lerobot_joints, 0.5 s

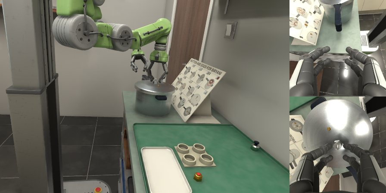R joints -41 -5 79 32 129 135 12, 431 105 172, 0 0 -100, -93 37 0, 27, tips 18 -22 147, 18 22 147, -18 21 146, -18 -21 146. L joints 55 9 66 15 107 -164 26, 403 443 152, 12 -66 -74, -99 -2 -14, 40, tips 18 28 147, 18 -28 147, -18 -28 146, -18 28 146. Torso joints 804. Base. Camera 163 -843 409, 21 92 -33, 98 -19 10
{"right_j1.pos": -40.7, "right_j2.pos": -4.6, "right_j3.pos": 79.2, "right_j4.pos": 31.8, "right_j5.pos": 129.5, "right_j6.pos": 135.2, "right_j7.pos": 11.8, "right_grip.pos": 22, "right_thumb_x.pos": 18.1, "right_thumb_y.pos": -21.6, "right_thumb_z.pos": 146.8, "right_index_x.pos": 18.4, "right_index_y.pos": 21.7, "right_index_z.pos": 146.7, "right_middle_x.pos": -18.4, "right_middle_y.pos": 21.5, "right_middle_z.pos": 146.4, "right_ring_x.pos": -18.4, "right_ring_y.pos": -21.4, "right_ring_z.pos": 146.4, "left_j1.pos": 54.6, "left_j2.pos": 8.9, "left_j3.pos": 66.2, "left_j4.pos": 14.9, "left_j5.pos": 106.9, "left_j6.pos": -163.7, "left_j7.pos": 26.0, "left_grip.pos": 32, "left_thumb_x.pos": 18.3, "left_thumb_y.pos": 28.1, "left_thumb_z.pos": 146.8, "left_index_x.pos": 18.4, "left_index_y.pos": -27.9, "left_index_z.pos": 147.0, "left_middle_x.pos": -18.4, "left_middle_y.pos": -27.8, "left_middle_z.pos": 146.5, "left_ring_x.pos": -18.4, "left_ring_y.pos": 27.9, "left_ring_z.pos": 146.4, "t1.pos": 804.2, "forward.pos": 0.0, "left.pos": 0.0, "turn_left.pos": 0.0}

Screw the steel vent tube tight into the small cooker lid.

{"right_j1.pos": -42.0, "right_j2.pos": -10.8, "right_j3.pos": 86.5, "right_j4.pos": 30.0, "right_j5.pos": 130.2, "right_j6.pos": 133.9, "right_j7.pos": -53.8, "right_grip.pos": 21, "right_thumb_x.pos": 18.1, "right_thumb_y.pos": -21.5, "right_thumb_z.pos": 146.8, "right_index_x.pos": 18.4, "right_index_y.pos": 21.6, "right_index_z.pos": 147.0, "right_middle_x.pos": -18.4, "right_middle_y.pos": 21.3, "right_middle_z.pos": 146.3, "right_ring_x.pos": -18.4, "right_ring_y.pos": -20.6, "right_ring_z.pos": 146.3, "left_j1.pos": 54.6, "left_j2.pos": 8.9, "left_j3.pos": 66.9, "left_j4.pos": 14.3, "left_j5.pos": 107.2, "left_j6.pos": -163.9, "left_j7.pos": 26.3, "left_grip.pos": 32, "left_thumb_x.pos": 18.3, "left_thumb_y.pos": 28.1, "left_thumb_z.pos": 146.8, "left_index_x.pos": 18.4, "left_index_y.pos": -27.7, "left_index_z.pos": 147.0, "left_middle_x.pos": -18.4, "left_middle_y.pos": -27.9, "left_middle_z.pos": 146.4, "left_ring_x.pos": -18.4, "left_ring_y.pos": 28.0, "left_ring_z.pos": 146.4, "t1.pos": 801.8, "forward.pos": -0.1, "left.pos": 0.0, "turn_left.pos": 0.0}
